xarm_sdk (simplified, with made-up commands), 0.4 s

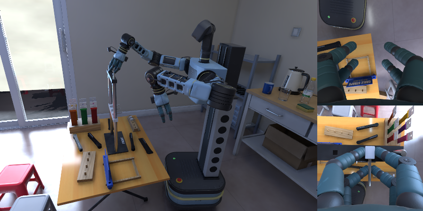R 624 -106 988, 45 11 -89, 29 -96 3, 11, tips 19 -14 131, 19 13 130, -19 6 128, -19 -6 128. L 308 310 870, -30 -4 -95, -12 99 0, 46, tips 19 31 131, 19 -31 131, -19 -31 131, -19 31 131. Base. Camera 438 1155 1303, -10 -91 -40, -99 8 6
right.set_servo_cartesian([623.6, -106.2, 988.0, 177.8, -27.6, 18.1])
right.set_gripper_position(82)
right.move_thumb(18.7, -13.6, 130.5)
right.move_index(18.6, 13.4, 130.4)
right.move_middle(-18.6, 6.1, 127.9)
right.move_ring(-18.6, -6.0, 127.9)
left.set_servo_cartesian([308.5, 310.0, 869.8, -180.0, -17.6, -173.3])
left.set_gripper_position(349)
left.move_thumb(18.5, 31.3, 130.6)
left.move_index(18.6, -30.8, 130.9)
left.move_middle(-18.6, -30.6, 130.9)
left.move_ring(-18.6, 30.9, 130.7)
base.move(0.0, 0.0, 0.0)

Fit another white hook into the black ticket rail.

right.set_servo_cartesian([623.5, -106.8, 984.1, 177.8, -27.6, 18.1])
right.set_gripper_position(0)
right.move_thumb(18.9, -2.6, 126.0)
right.move_index(18.6, -4.1, 122.4)
right.move_middle(-18.6, -3.4, 122.9)
right.move_ring(-18.6, 3.5, 122.9)
left.set_servo_cartesian([308.5, 310.1, 869.8, -180.0, -17.6, -173.3])
left.set_gripper_position(351)
left.move_thumb(18.5, 31.0, 130.7)
left.move_index(18.6, -31.3, 131.0)
left.move_middle(-18.6, -31.6, 130.9)
left.move_ring(-18.6, 31.2, 130.7)
